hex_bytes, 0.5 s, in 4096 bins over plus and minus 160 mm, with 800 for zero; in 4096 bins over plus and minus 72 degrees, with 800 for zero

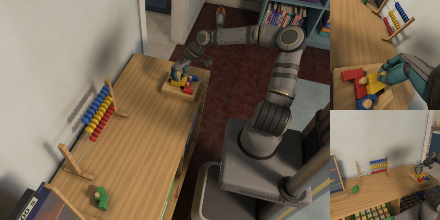R 65 813 806, -1 100 3, -96 0 -29, 5, tips 13 29 104, 21 46 105, 6 48 105. Base. Camera 897, 0 79 61, 100 0 0

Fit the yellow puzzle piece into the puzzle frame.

80B80889E800800800FFF800800800800800800800800800800800800
